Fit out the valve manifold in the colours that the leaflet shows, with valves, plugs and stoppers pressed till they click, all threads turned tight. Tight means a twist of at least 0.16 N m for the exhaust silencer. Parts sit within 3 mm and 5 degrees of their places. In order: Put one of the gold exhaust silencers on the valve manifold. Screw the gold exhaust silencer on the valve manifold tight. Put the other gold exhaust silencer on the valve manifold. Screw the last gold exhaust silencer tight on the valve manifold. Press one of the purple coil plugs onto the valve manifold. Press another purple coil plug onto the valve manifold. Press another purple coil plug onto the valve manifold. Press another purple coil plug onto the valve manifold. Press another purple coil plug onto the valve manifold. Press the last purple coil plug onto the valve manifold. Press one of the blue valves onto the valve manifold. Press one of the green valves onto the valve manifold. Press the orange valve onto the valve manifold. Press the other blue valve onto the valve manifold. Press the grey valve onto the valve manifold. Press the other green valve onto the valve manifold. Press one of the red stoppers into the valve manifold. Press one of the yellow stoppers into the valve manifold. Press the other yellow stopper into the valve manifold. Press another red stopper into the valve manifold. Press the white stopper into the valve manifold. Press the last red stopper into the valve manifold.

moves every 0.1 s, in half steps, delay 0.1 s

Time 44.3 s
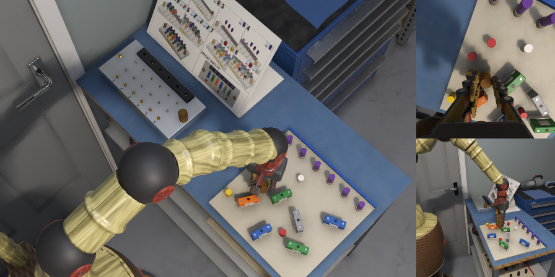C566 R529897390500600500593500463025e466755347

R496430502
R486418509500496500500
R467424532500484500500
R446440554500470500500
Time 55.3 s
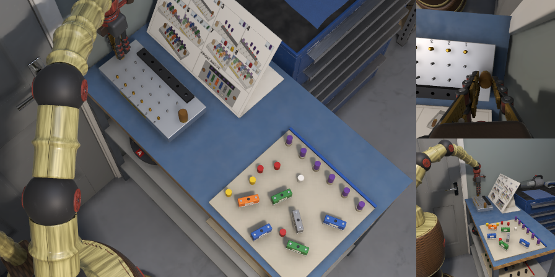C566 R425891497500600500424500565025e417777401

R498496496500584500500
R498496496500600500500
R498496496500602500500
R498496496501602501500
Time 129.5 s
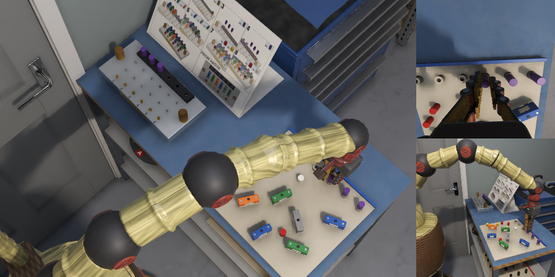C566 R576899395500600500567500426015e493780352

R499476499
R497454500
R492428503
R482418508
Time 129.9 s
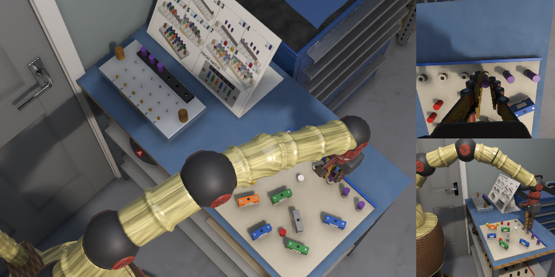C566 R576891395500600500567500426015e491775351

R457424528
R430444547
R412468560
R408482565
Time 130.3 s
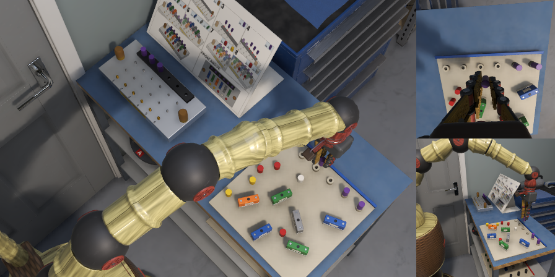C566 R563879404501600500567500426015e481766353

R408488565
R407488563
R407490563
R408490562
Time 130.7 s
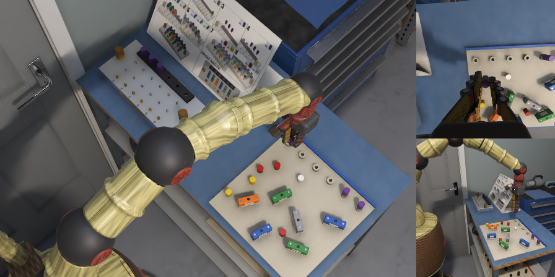C566 R544877418501600500567499426015e470760358

R408490562
R408492562
R407492560
R408492562
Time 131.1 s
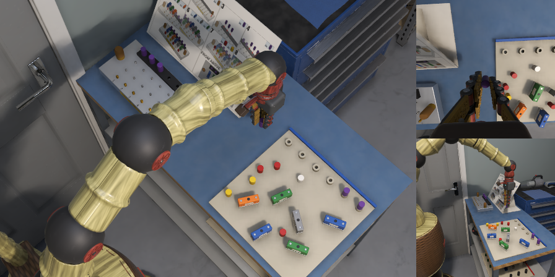C566 R524877432500600499567499426015e460757363

R410490563
R408494562
R408492562
R408492562
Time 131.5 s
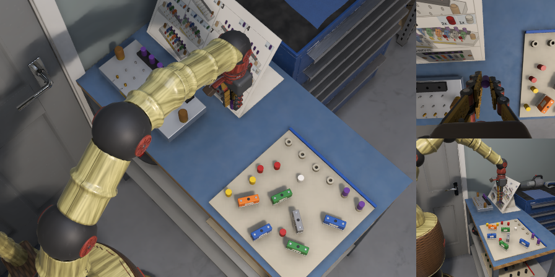C566 R507876444501600499567499426015e453756367

R408492562
R408494562
R408494562
R408496562
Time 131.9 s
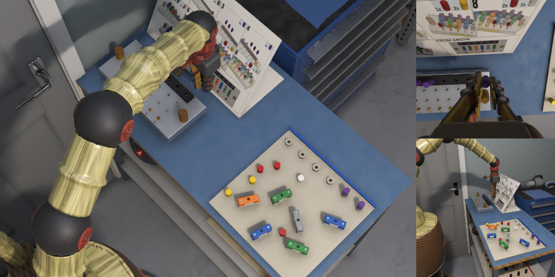C566 R485875460501600499567499426015e443757375

R410500560
R411504559
R423522551
R440538540
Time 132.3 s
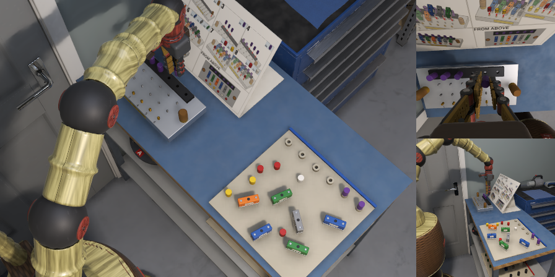C566 R468876471501600499567499426015e437759381

R467548521
R489544506
R498532496
R500516494
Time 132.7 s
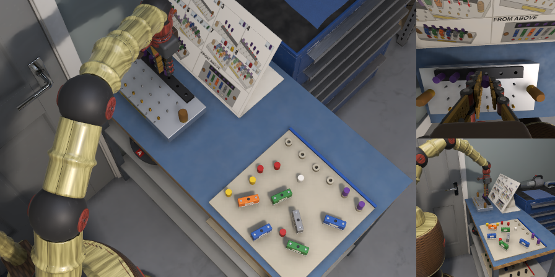C566 R462887476500600500567500426015e435765387

R498504496
hold
hold
hold
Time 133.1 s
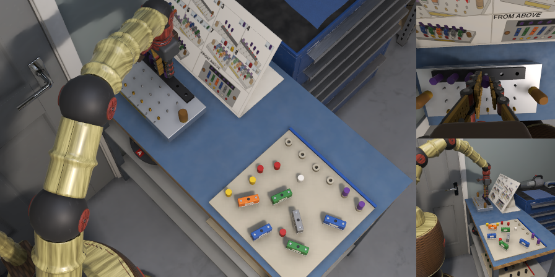C566 R462888476500600500567500426015e435766387

hold
hold
R501496496
R501494493
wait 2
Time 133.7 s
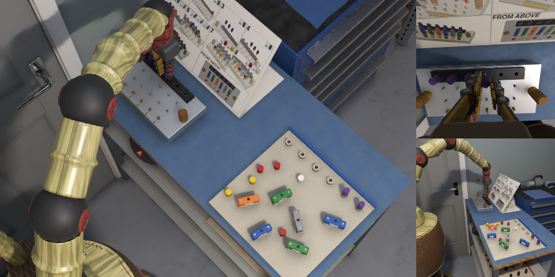C566 R462888475500600500567500426015e435766387

hold
hold
R501500499
R503506500
R503508500
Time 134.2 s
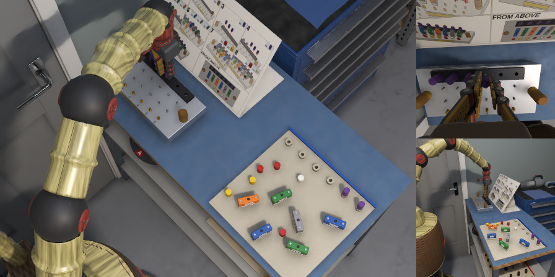C566 R463888475500600500567500426015e435766387

R503508500
R501508499
R500512497
R500518497
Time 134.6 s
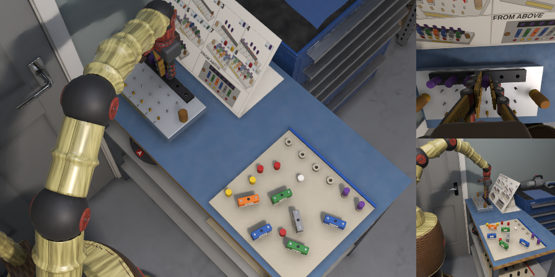C566 R463891476500600500567500426015e435768389

R500522497
R500524497
R498524496
hold
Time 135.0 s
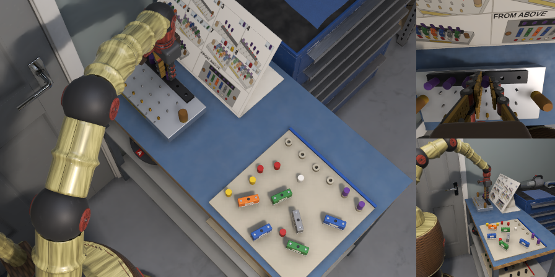C566 R463892476500600500567500426015e436769390

hold
R500510497
R500504497
R500498497
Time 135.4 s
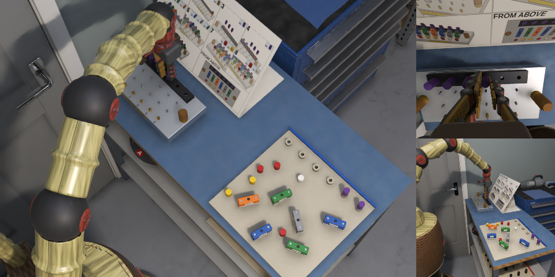C566 R463892476500600499567500426015e436769390

R498494496
hold
hold
R500494497500500500510
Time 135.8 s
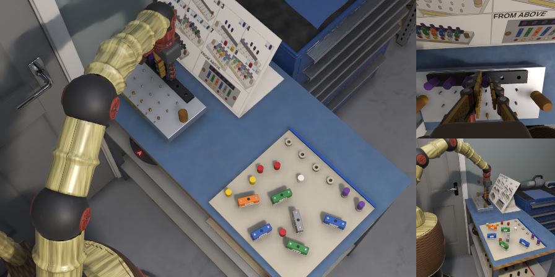C566 R463892476500600500567500426015e435768389

Re503502511
hold
hold
hold
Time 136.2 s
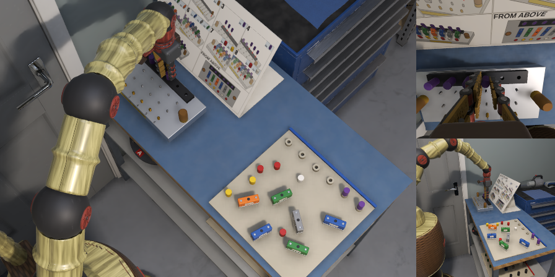C566 R463892476500600500567500426019e436768389

R498496496
hold
hold
R500478497
R503456494
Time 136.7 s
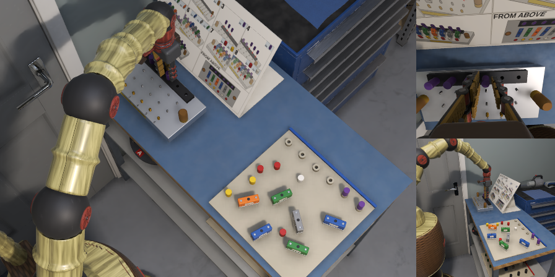C566 R463891476500600499567500426025e435767389

R521440481
R540440464501500499504
R564458447
R582480437
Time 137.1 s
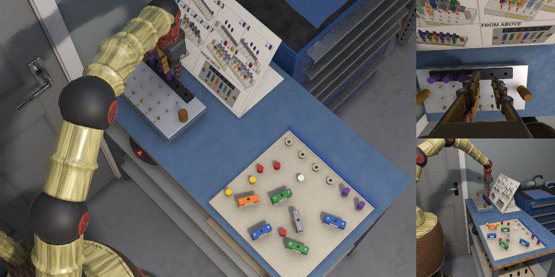C566 R469881471501600500567500426025e436762384

R589498433499500501500
R589502433
R587502431
R587500428
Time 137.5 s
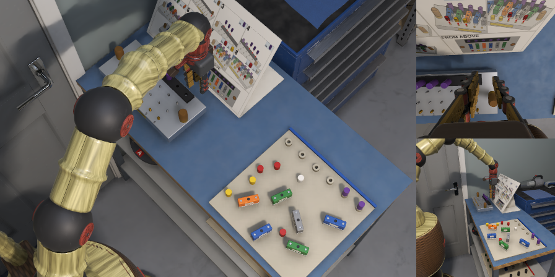C566 R490881456499600500567501426029e446758375

R587502428
R589502430
R587504431
R589504433
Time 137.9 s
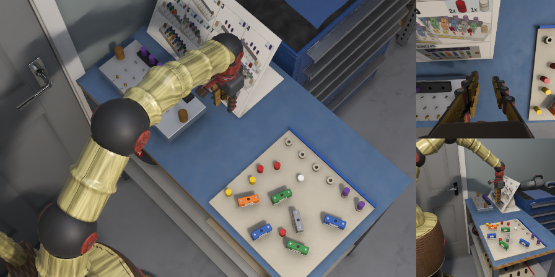C566 R507882443499600500567501426029e453757370

R587504431
R589504430
R589504430
R587506431
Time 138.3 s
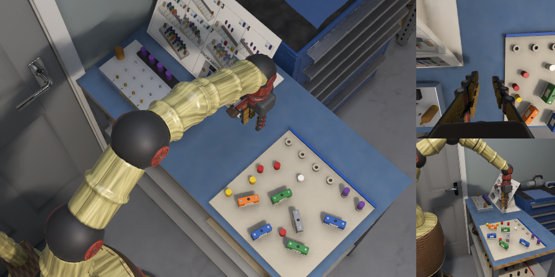C566 R528884427499600500567501426029e464759363

R587506431
R587506431
R587506431
R587506431
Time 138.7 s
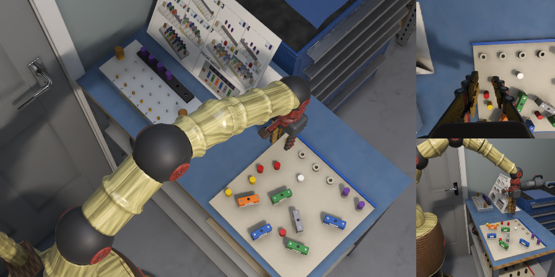C566 R547886414499600500567501426029e474763357

R587506431
R587506431
R587508431
R586510430
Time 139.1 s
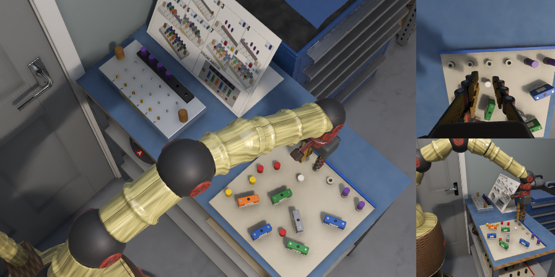C566 R564887401499600500567501426029e482767353

R580510436
R572506444
R554506455
R540504466
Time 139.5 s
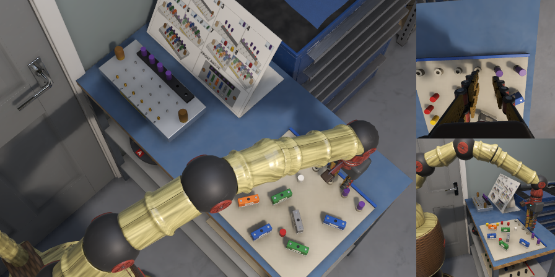C566 R580890389499600500567501426029e492775348

R525502480
R511500488
R504496496
hold
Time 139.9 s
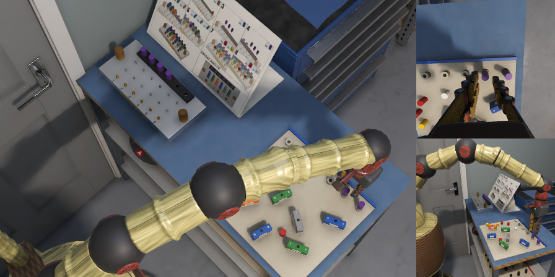C566 R586891384499600500567501426029e496779346

R497496500
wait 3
R496496502
R494496503
hold
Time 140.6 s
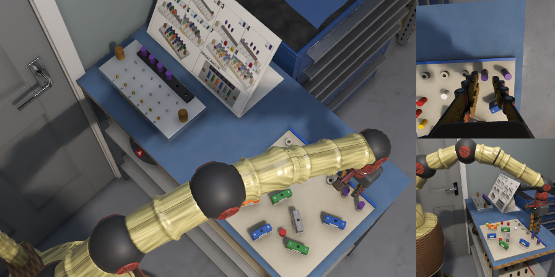C566 R586891385500600500567500426029e496779346

hold
hold
R497514500
R497530500
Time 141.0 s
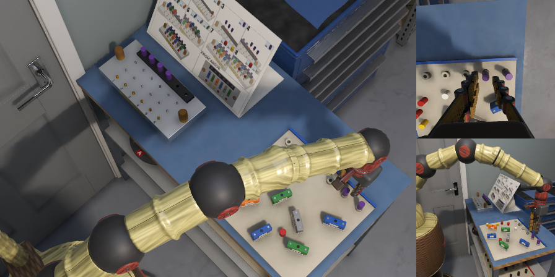C566 R585891385500600500567500426029e496779346

R496532499
R499520499
R499512499
R496508499
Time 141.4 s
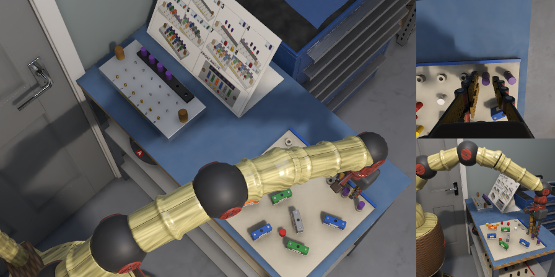C566 R585897385500600500567500426029e498782347

hold
R497498500
hold
R497496500500500500471
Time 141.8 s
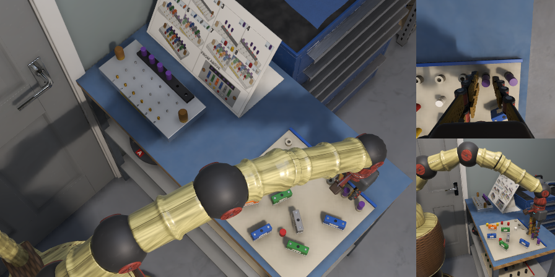C566 R585899385500600500567500426029e498782347

hold
hold
hold
hold
hold
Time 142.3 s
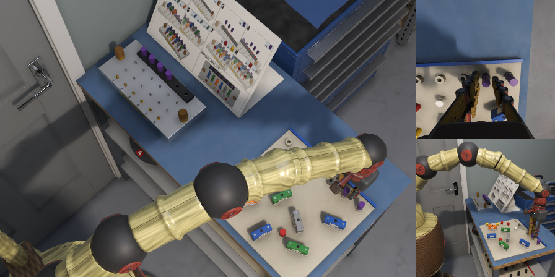C566 R585899385500600500567500426023e498783347

hold
hold
hold
hold
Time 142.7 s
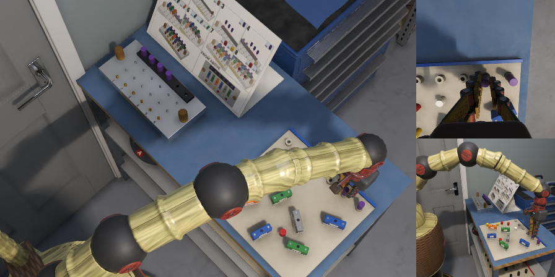C566 R585899385500600500567500426015e498783347

hold
hold
R499478499
R497456500
R493430502
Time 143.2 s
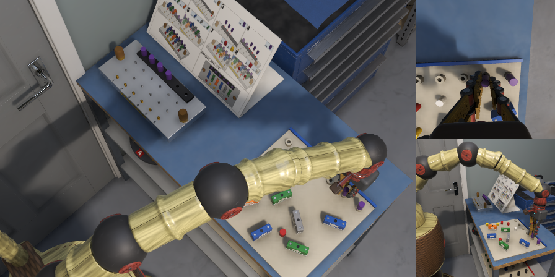C566 R585898385500600500567500426015e498782347

R483422506
R461426524
R436442544
R419464559
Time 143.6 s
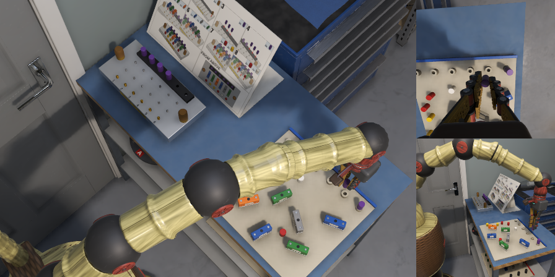C566 R580882388500600500567500426015e489770347

R412478563
R411488562
R412490560
R411492559
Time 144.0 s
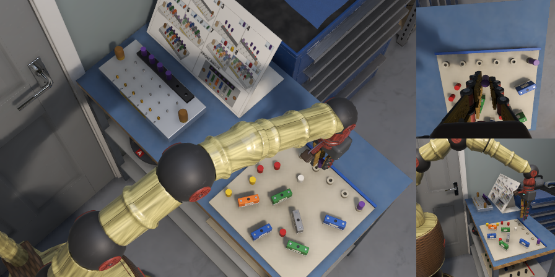C566 R562878402500600500567499426015e478763352

R411490559
R412490560
R412490560
R412490560
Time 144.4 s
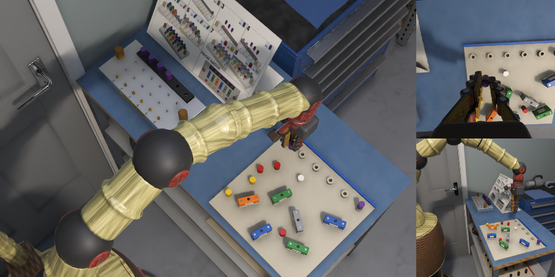C566 R546877413500600500567499426015e471759356

R412492560
R412492560
R414492559
R412494557
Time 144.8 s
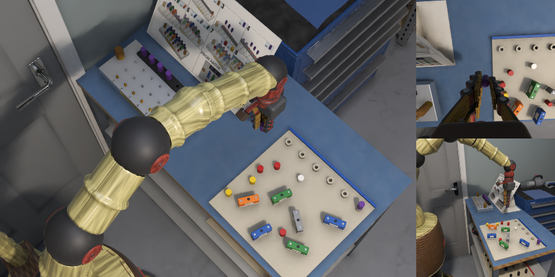C566 R527876427500600500567499426015e461756361

R412494557
R412492560
R412492560
R412494560
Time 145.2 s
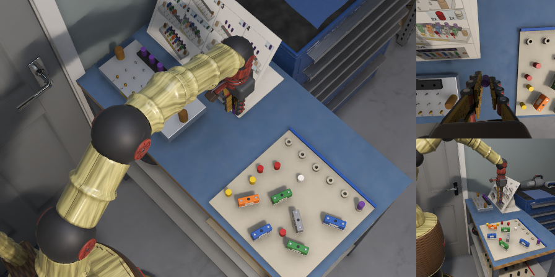C566 R508875440500600499567499426015e453754366

R414494559
R414496559
R412496557
R411500559
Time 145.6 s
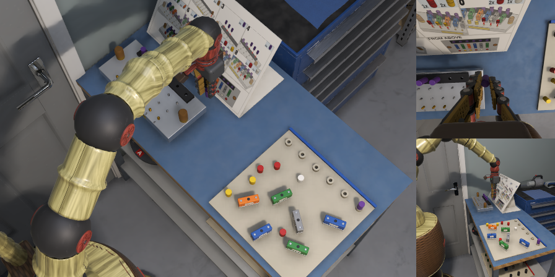C566 R490875453500600499567499426015e445755372

R415504557
R429524548
R446540537
R469548518
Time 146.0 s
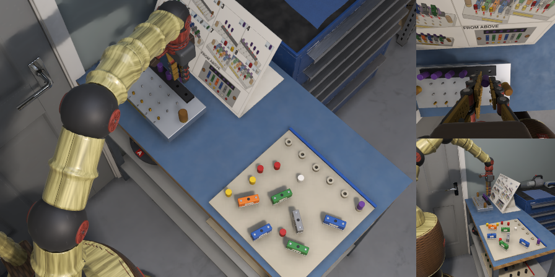C566 R471879467500600499567499426015e437759381

R490544504
R498530496
R501516496
hold
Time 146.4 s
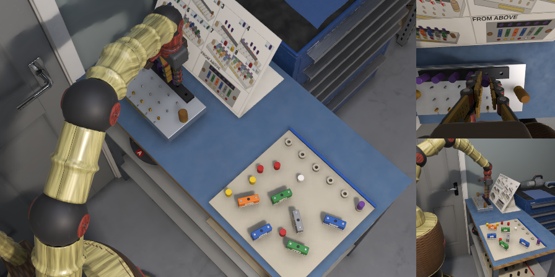C566 R468887469500600499567500426015e437762383

hold
hold
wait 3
R500496494
R501496493
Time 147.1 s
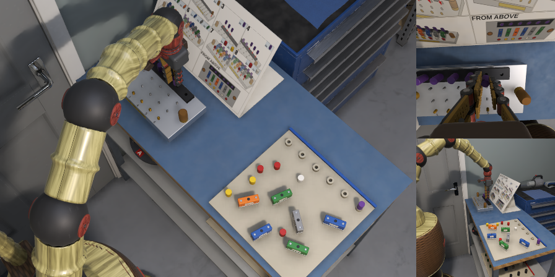C566 R468888468500600500567500426015e437763383

hold
hold
hold
R501500499
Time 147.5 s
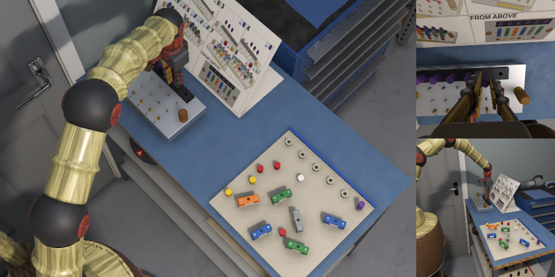C566 R469888468500600500567500426015e437762383

R501504499
R503508500
R503508500
R501508499
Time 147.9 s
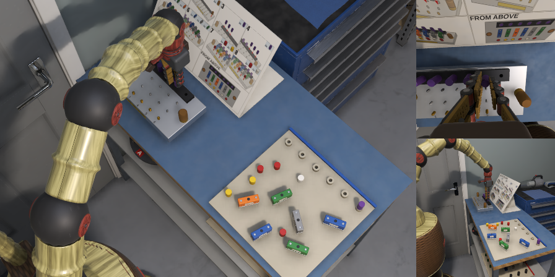C566 R469890469500600500567500426015e438764384

R500512497
R500518497
R500522497
R500524497
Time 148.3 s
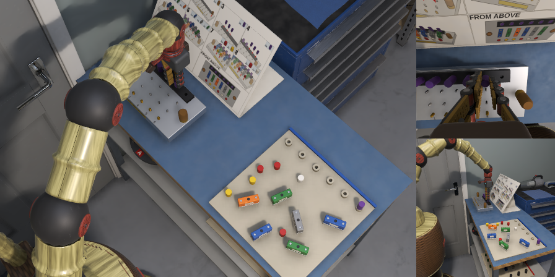C566 R469891469500600500567500426015e438765385

R500526497
hold
R500518497
R500512497
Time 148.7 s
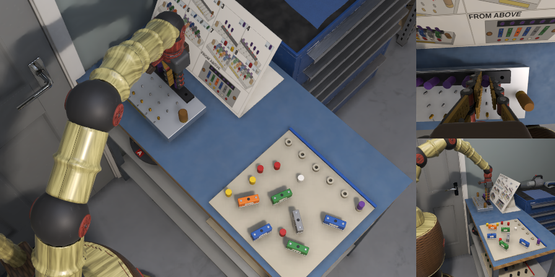C566 R469892469500600500567500426015e439766386

R500504497
R500498497
R498494496
hold
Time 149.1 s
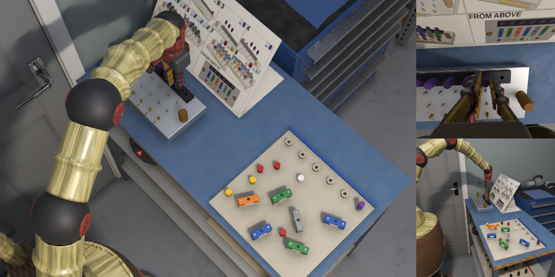C566 R469892469500600499567500426015e438765385

hold
R500494497501500499510
hold
hold
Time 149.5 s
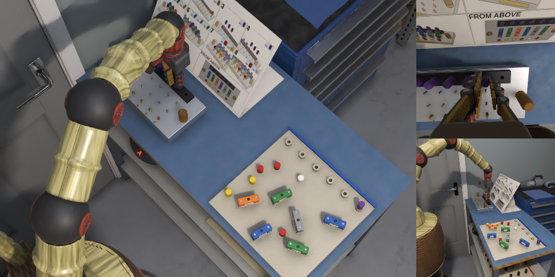C566 R469892469500600500567500426015e438765385

hold
hold
hold
hold
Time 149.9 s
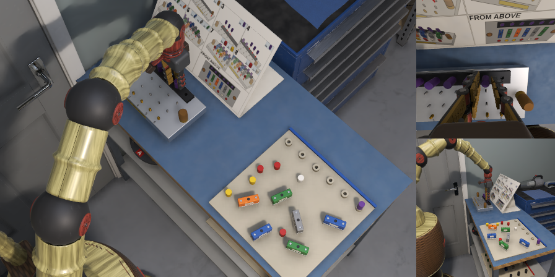C566 R469892469500600500567500426025e438765385

hold
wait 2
R498476496
R504456493
R522440480
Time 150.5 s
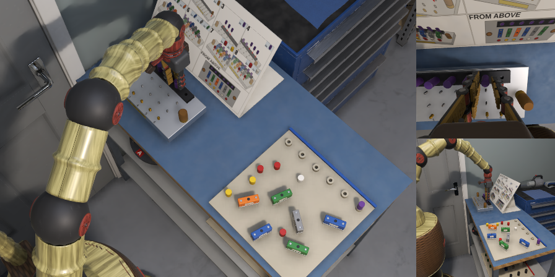C566 R469889469500600500567500426025e438763383

R543442464500500500504
R567460447
R583482436
R590498428
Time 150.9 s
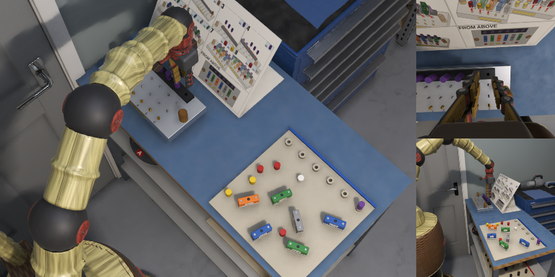C566 R480880460500600500567500426026e442757376

R592500430
R589502427
R589502430
R589502430
